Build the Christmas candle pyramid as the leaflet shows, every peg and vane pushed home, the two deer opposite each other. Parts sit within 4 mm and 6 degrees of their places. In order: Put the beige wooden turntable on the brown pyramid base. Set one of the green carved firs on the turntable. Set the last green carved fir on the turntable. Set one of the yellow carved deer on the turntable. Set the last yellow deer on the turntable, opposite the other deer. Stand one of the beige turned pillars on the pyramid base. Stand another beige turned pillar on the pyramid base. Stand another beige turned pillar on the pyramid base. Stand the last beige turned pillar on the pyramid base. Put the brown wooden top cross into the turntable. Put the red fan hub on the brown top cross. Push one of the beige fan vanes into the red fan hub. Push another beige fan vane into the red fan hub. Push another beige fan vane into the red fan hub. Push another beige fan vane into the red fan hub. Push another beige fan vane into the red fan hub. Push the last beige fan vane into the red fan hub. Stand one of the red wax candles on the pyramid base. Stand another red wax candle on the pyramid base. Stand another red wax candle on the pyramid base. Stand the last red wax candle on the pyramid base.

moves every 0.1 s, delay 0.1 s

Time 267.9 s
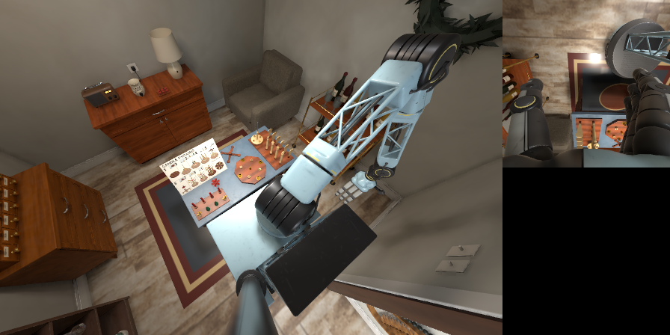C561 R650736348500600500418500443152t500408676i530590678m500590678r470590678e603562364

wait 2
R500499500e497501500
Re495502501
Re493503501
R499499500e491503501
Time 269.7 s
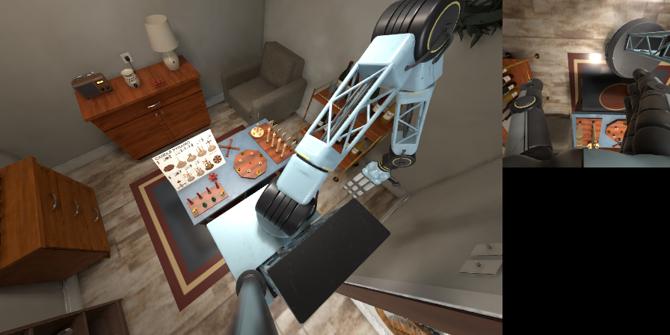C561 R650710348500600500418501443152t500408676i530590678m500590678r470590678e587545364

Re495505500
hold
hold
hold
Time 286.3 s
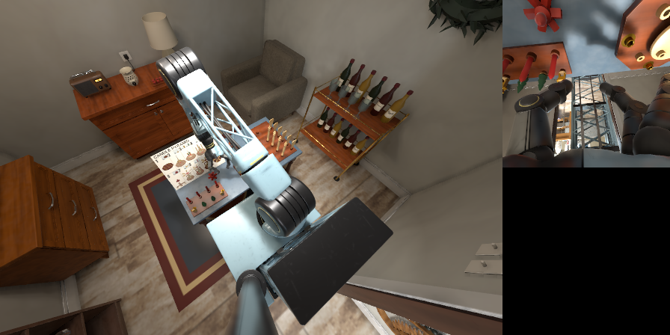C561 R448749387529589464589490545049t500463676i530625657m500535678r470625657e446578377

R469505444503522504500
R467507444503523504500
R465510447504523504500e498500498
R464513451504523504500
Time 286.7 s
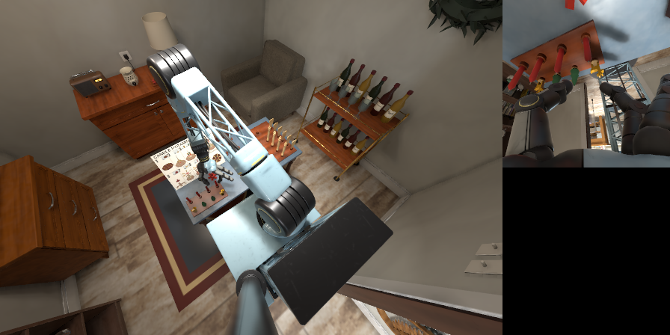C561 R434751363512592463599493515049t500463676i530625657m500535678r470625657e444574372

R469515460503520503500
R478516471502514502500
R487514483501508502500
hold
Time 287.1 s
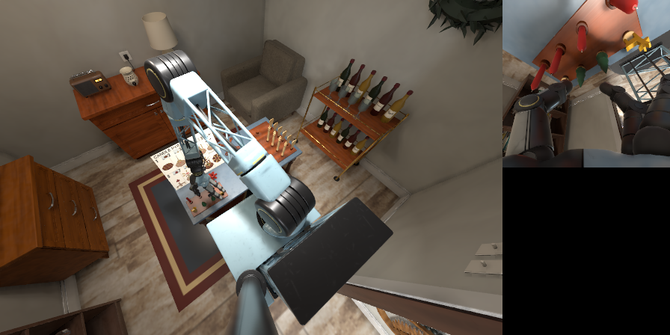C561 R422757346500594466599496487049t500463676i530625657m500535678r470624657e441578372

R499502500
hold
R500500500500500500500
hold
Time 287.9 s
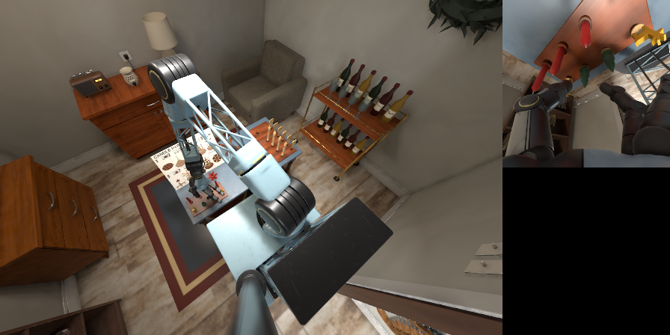C561 R420759345497594466599497484049t500463676i530625657m500535678r470624657e441580373

R498530487m500495500
R497534487t500506500m500495500
R498531489t500506500m500495500
R499523492t500505500m500495500
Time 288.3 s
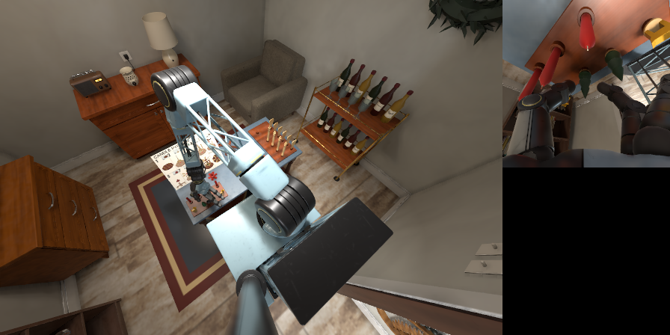C561 R419770340498594466599497485038t500469676i530625657m500530678r470624657e438591375

R500512496t500505500m500495500
Rt500505500m500495500
Rt500505500m500495500
Rt500501500m500495500
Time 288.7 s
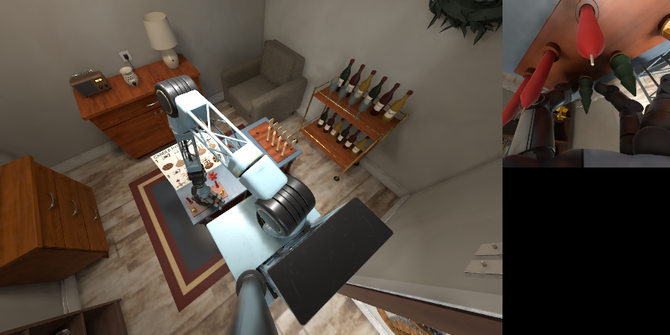C561 R419776338498594466599497485026t500474676i530625657m500524678r470624657e437597376

Rt500501499m500498499
Rt500511496i500496503m500484494r500497503
Rt500522491i500493506m500470486r500493506
Rt500528487i500493506m500461479r500493506
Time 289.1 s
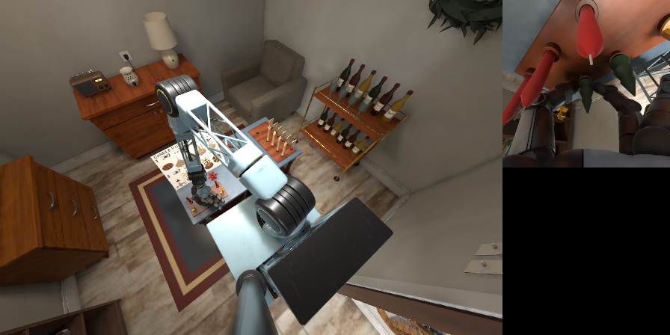C561 R419776338497594466599497484023t500475676i530624658m500521678r470624657e437597376

Ri500492506m500462480r500492506
Rt500527488i500492506r500492506
R500498500i500492506r500492506
R501489500500501500500i500492505m500461480r500492505
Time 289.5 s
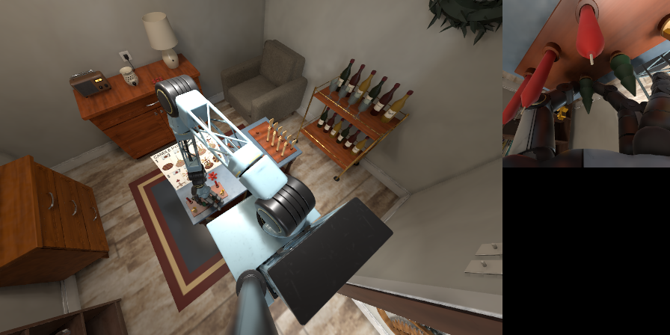C561 R419776338497594466599497484019t500478675i530614665m500520677r470615665e437597376

R504479499i500492505r500492505
R518469499498505500500i500492505r500492505
R533466499496509501500i500492505r500492505
R544468506496513501500
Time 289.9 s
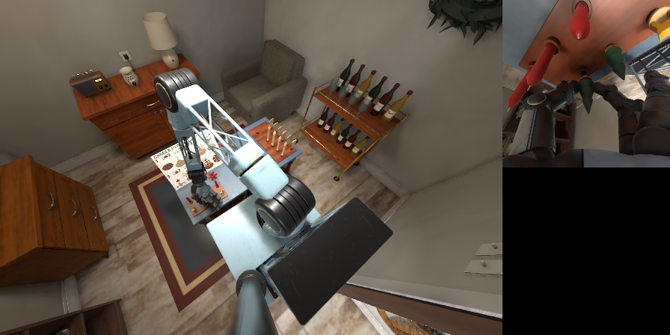C561 R422769338496594466598497481019t500478675i530605671m500520677r470605671e441590378

R547473511496514500500e564483538
R547480517497516499500e563486533
R548485526498517499500e564488529
R549490535499518499500e564490525
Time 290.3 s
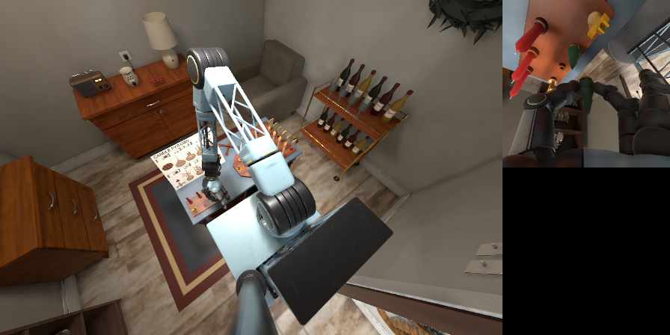C561 R440757342489592463593496462019t500478675i530599675m500520677r470600675e467582393

R548494541500518499500e562491520
R545498543502518498500e560494516
R544501544502518498500e560496514
R545502543502518499500e563498512
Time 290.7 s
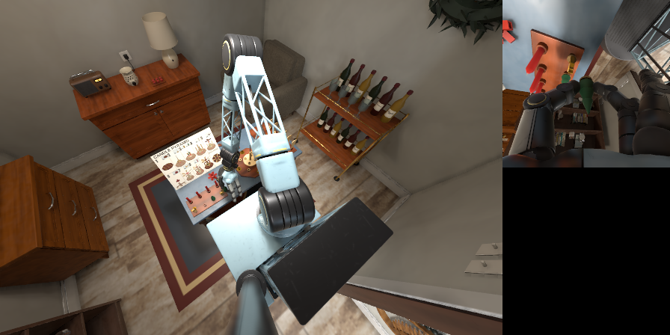C561 R459754358481593468580495440019t500478675i530599675m500520677r470600675e493578403

R546502544502518499500e565499508
R548502544502519499500e563499504
R550503545502519500500e558498501
R551503544502519500500
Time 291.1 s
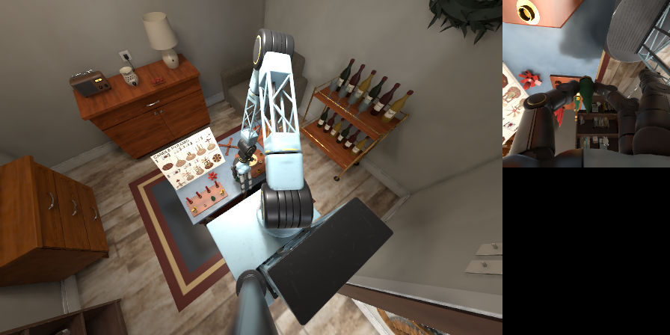C561 R478755377475594476561496421019t500478675i530599675m500520677r470600675e519577406

R549503545501519501500
R547503547501519501500
R541502552501519501500
R534502555500519500500
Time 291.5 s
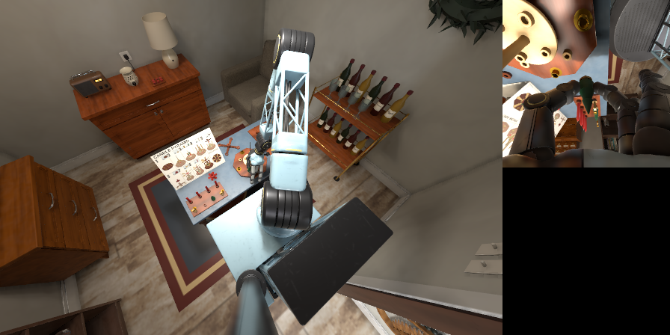C561 R498756396469594485537498407019t500478675i530599675m500520677r470600675e533577405

R519502554500516500500
R505503548500511499500
R498506533500506499500
R496508519501503499500
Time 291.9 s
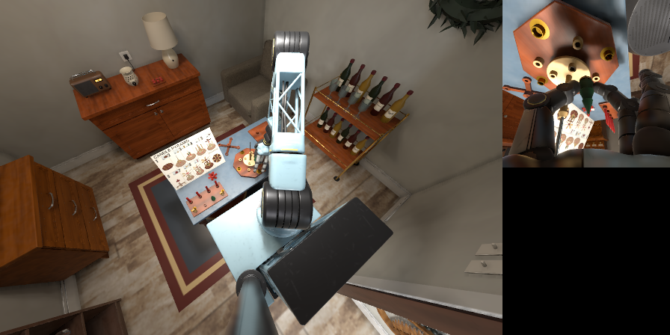C561 R508757417466594492515497401019t500478675i530599675m500520677r470600675e528578406

R497507507
R499502502
R500500500500500500500
hold
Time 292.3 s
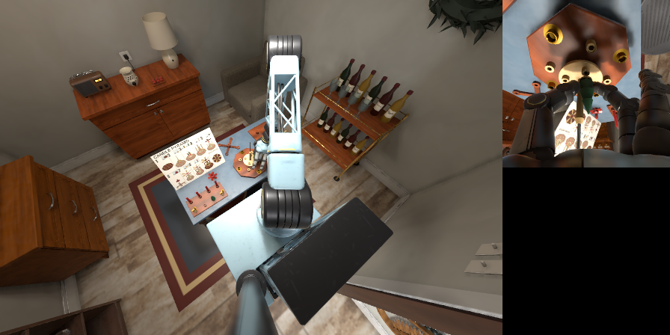C561 R506760422466594493513497401019t500478675i530599675m500520677r470600675e525581407

hold
hold
hold
R501501500499500498500
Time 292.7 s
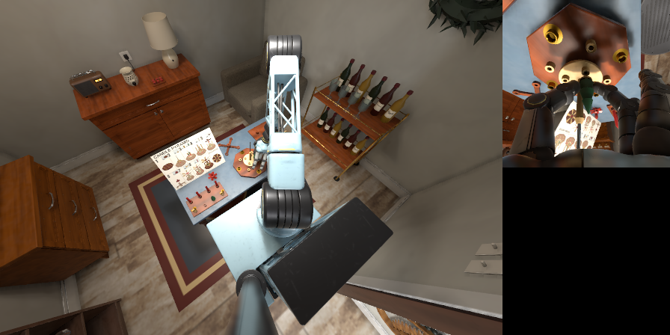C561 R506759422466594493513497401019t500478675i530599675m500520677r470600675e525581408

R501503501498500497500
R500505501
R500505500
R501505499
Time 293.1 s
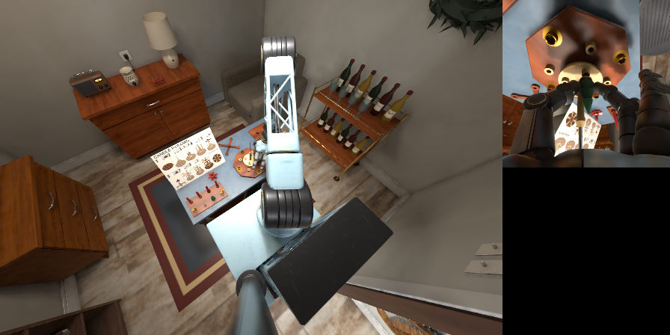C561 R507761423468594491512495401019t500478675i530599675m500520677r470600675e521582408

R500505500
R499505500
R499505500
R500505500
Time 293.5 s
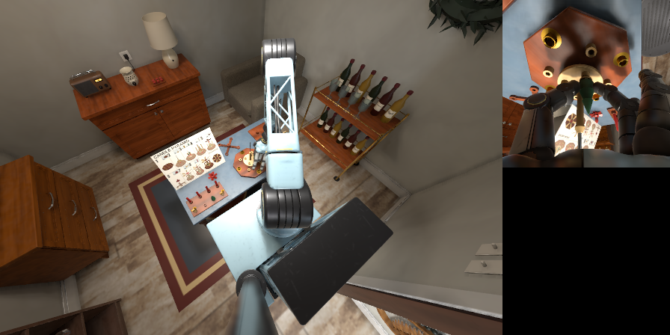C561 R507763423468594491512495401019t500478675i530599675m500520677r470600675e522584409

R500505500
R500505501
R500504501
R500500500
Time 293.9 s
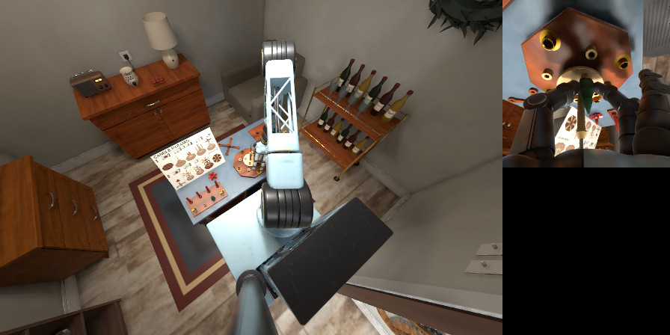C561 R507765423468594491512495401019t500478675i530599675m500521677r470600675e522586409

hold
hold
hold
hold
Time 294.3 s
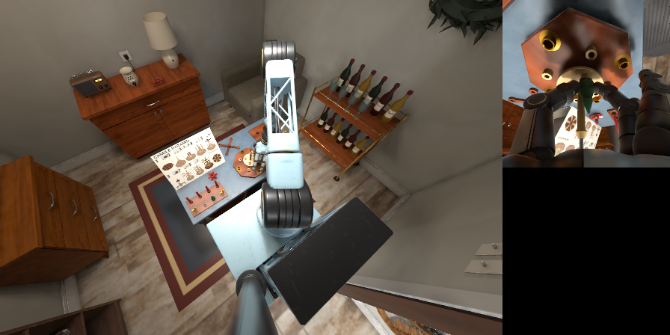C561 R507765423468594491512495401019t500478675i530599675m500521677r470600675e522586409

hold
Rt500522491m500466483
Rt500509497m500485495
Rt500499500m500500501
Rm500501500
R499500500t500499500
Rm500500499
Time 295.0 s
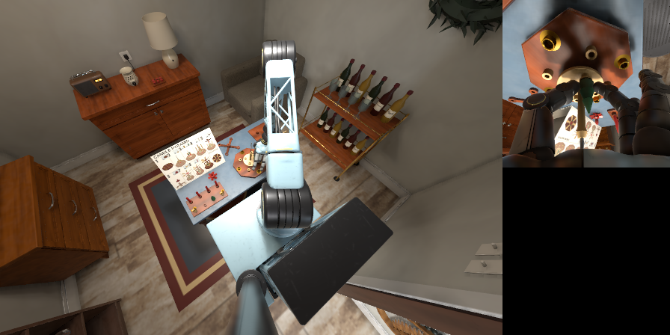C561 R507765423468594491512495401023t500476675i530599675m500523678r470600675e522586409

Rt500498500m500501500
Rt500496500m500503500
Rt500495500
Rt500497500i500502499m500503500r500502499
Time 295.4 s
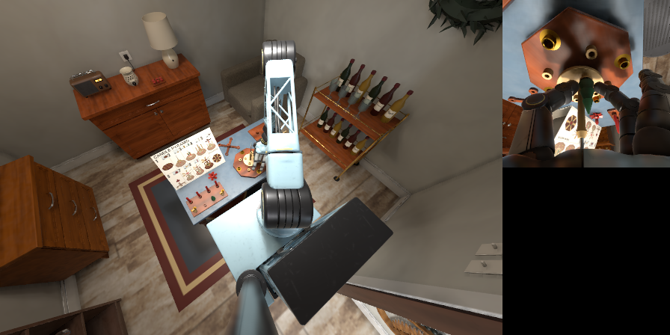C561 R507765423468594491512495401026t500474675i530599675m500524678r470600675e522586409

Ri500513492r500513492
Rt500499500i500519488r500514491
Ri500518487r500513491
Ri500512491r500512491
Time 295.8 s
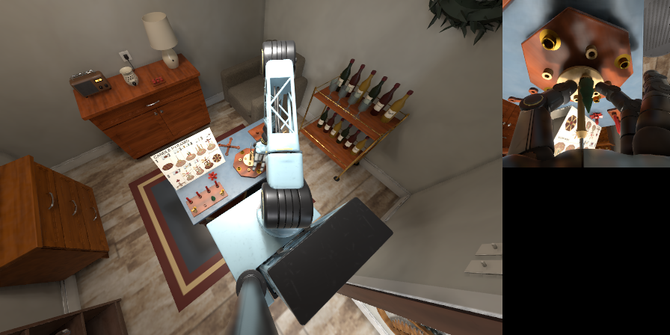C561 R507765423468594491512495401032t500471675i530609669m500527678r470609669e522586409

Ri500508493r500511491
R500499500t500498500i500506495m500502500r500509493
R503493500t500495500m500505500
R506484501t500492500m500508500r500503498
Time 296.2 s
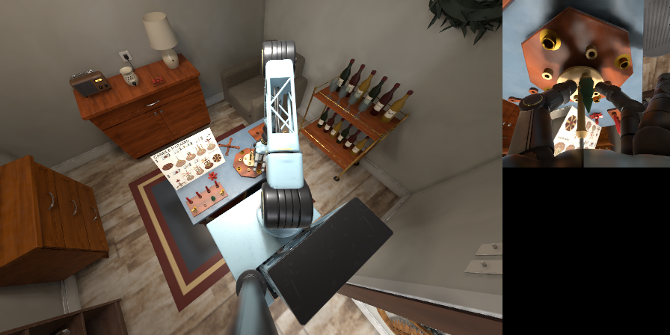C561 R507765423468594491512495401033t500471676i530622659m500527678r470622659e522586409

R509476501
R510472499
R511468491500498501500
R512466480502495501500r500502498
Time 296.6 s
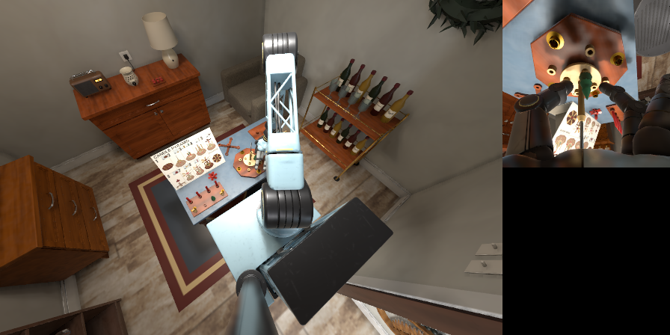C561 R510756423468595492512495401048t500463676i530625657m500535678r470623659e522578406

R505472464503489501500
R494481451504484501500
R479493448503481501500r500503497
R468501451502480500500
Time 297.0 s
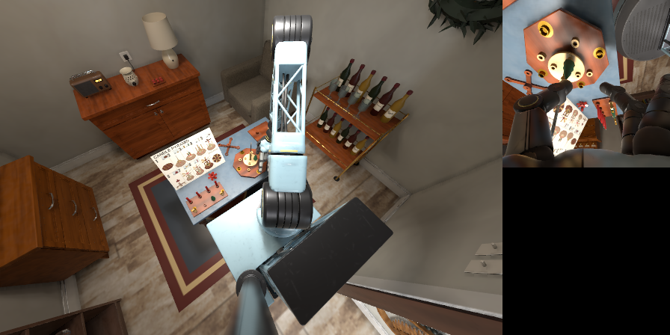C561 R511745410469595491526500403049t500463676i530625657m500535678r470622659e529565400

R458507456500480499500
R452509460499480499500
R449510465498480499500
R448510467498480499500
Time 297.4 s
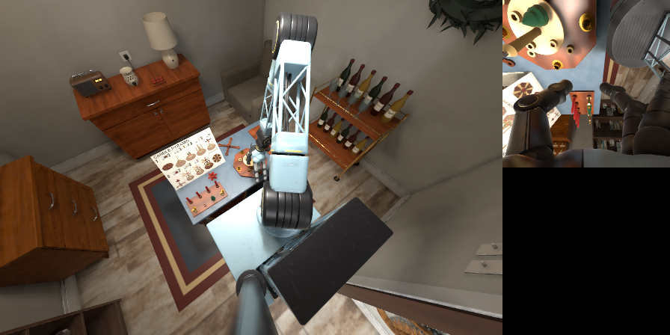C561 R496747391473595485552501415049t500463676i530625657m500535678r470622659e528566401

R447510469498479499500e436511501
R446510470498479499500e438512498
R446509471498479500500e436511493
R445508472499479500500e434509488
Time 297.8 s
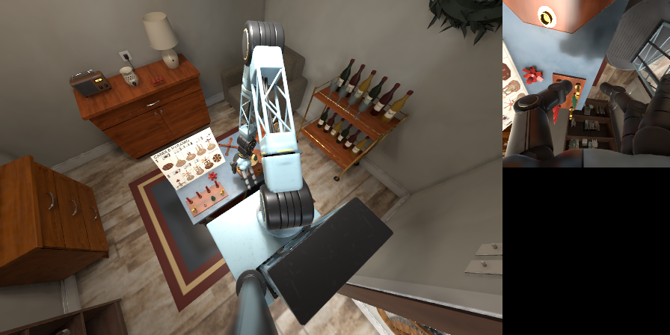C561 R475751378480595475575498434049t500463676i530625657m500535678r470622659e504571402

R444507472499479500500e433508482
R445505471498479500500e435507478
R447505473499479500500e440507476
R450505474499480500500e443507473
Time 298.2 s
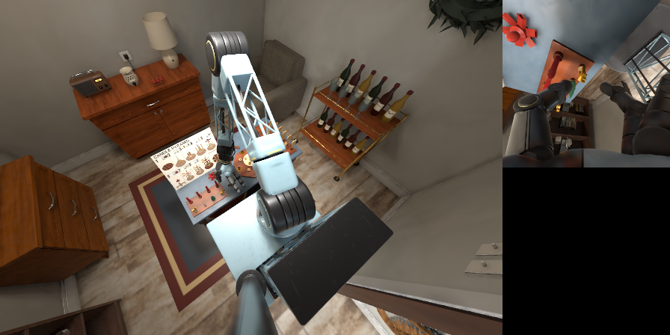C561 R452754366489594468592497460049t500463676i530625657m500535678r470622659e476574395

R460508478499485500500e452509476
R473510483499490500500e466511483
R486508490500495500500e482509492
hold
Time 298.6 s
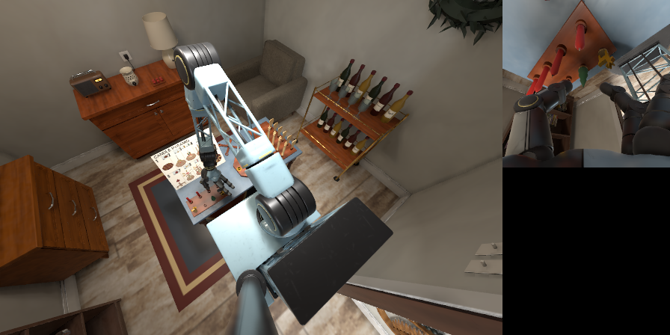C561 R436757356497594465598496482049t500463676i530625657m500535678r470622659e457578385

hold
R501500500500500500500
hold
hold
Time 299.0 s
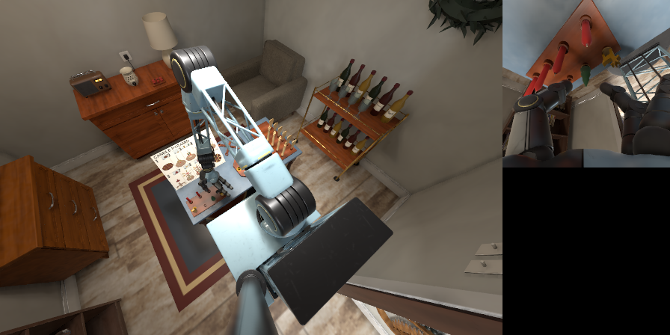C561 R434758355498594465599496483049t500463676i530625657m500535678r470622659e454579384

R500510497m500499500r500502498
R499521493t500504500m500496500
R498532488m500495500
R498535487t500504500m500495500r500503497
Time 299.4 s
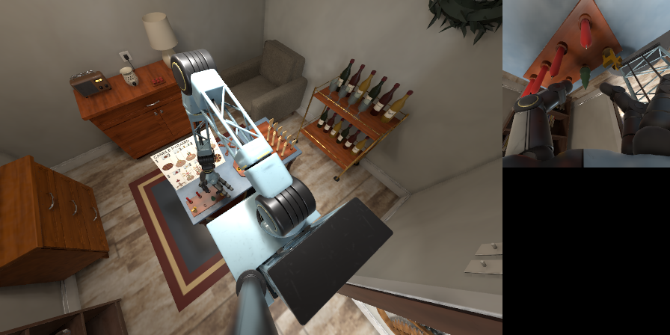C561 R434762354498594465599496483048t500463676i530625657m500534678r470622660e453583385

R499531488t500504500m500495500
R499524492t500504500m500495500
R499513495t500504500m500495500
Rt500504500m500495500
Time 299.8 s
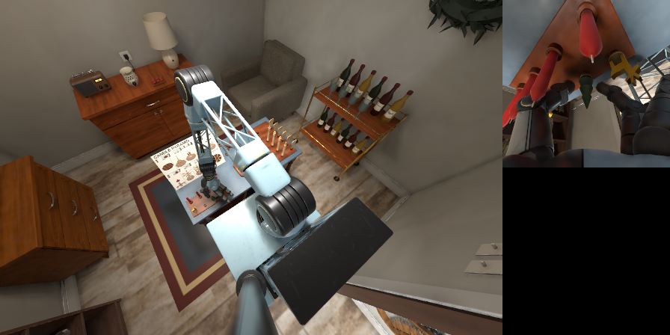C561 R433775349498594465599496483037t500468676i530625657m500528678r470621660e450596387

Rt500504500m500495500
Rt500504500m500495500
Rt500504500m500495500
Rt500504500m500495500
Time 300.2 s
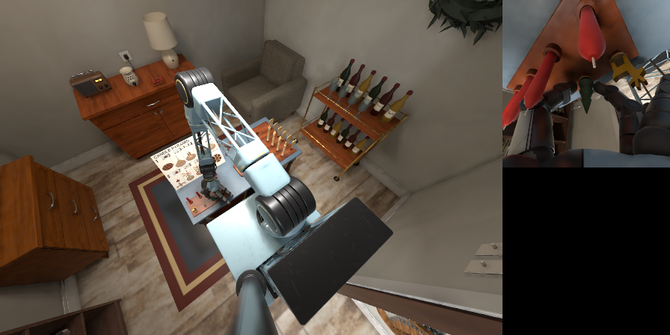C561 R433776349498594465599496483027t500472675i530625657m500523678r470621660e449597388

Rt500504500m500501500
Rt500499500m500499499
Rt500508497i500498502m500483494r500502498
Rt500518493i500495505m500468486r500499501
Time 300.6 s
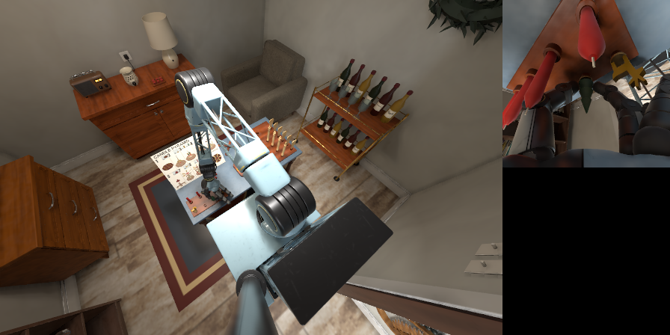C561 R433776349498594465599496483024t500475676i530625657m500522678r470621660e450597387

Rt500526488i500492506m500459478r500495504
Ri500492507m500462479r500493506
R500498500t500526489i500492506m500462480r500492506
R500489501i500492506m500461479r500493505
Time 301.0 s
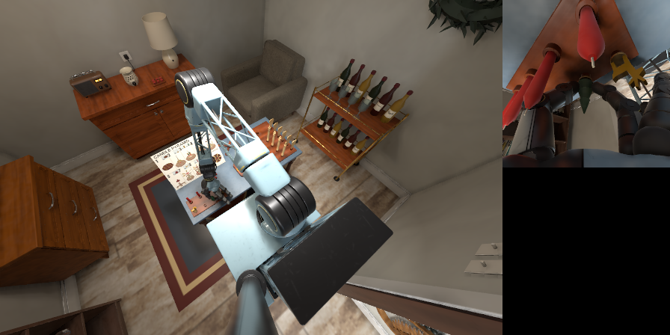C561 R433776349498594465599496483019t500476675i530617663m500519677r470616664e449597387

R501479502500497500500i500492505r500495503
R505468509500489500500i500492505
R511463517500481500500i500492505r500501499
R515466526501475500500i500492505e495464480
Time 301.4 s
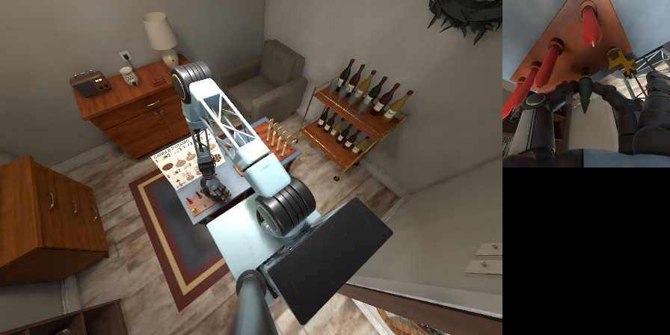C561 R434768350500594465599496490019t500477675i530608670m500519677r470604673e449589384

R518473531501471499500
R520482535500470499500
R522488538500470499500
R524494541500470499500
